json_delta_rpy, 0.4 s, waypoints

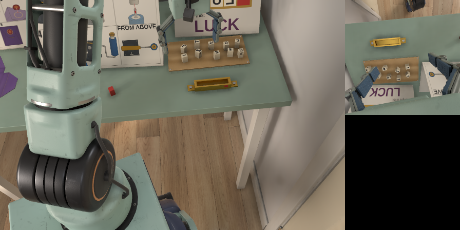R 404 -353 954, -1 0 -100, 14 99 0, 138. Base. Camera -209 -101 1560, 55 -15 -82, -37 -92 -8

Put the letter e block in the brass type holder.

{"arm": {"position": {"x": 0.0, "y": -0.3, "z": -0.3}, "rotation": {"roll": 0.1, "pitch": 0.0, "yaw": 0.0}}, "base": {"forward": 0.0, "left": -51.3, "turn_left": -0.1}}
